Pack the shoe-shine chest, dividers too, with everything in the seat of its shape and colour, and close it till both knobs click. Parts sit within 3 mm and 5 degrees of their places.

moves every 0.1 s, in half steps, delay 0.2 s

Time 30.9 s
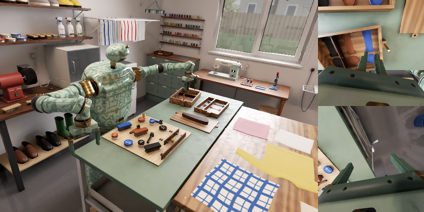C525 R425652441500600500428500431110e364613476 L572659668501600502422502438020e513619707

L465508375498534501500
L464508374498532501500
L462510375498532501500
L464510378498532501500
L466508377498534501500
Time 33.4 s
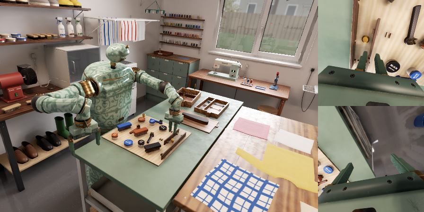C525 R425652441500600500428500431110e364613476 L533679529500600500417500556023e520628601

hold
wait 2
L501508502
L501520502503500500500
L501534502
L498540501
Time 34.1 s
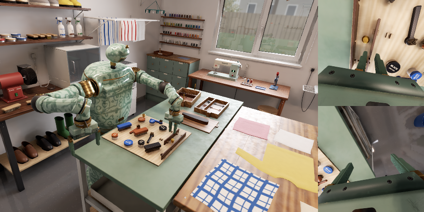C525 R425652441500600500428500431110e364613476 L534680529500600500417500556023e520629601

L498532501
L500520500
L500510500
hold
hold
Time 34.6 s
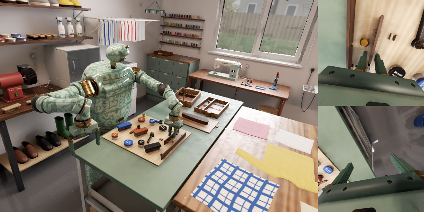C525 R425652441500600500428500431110e364613476 L534688529500600501417499556023e519633600

L498498501500498500477
hold
hold
hold
hold
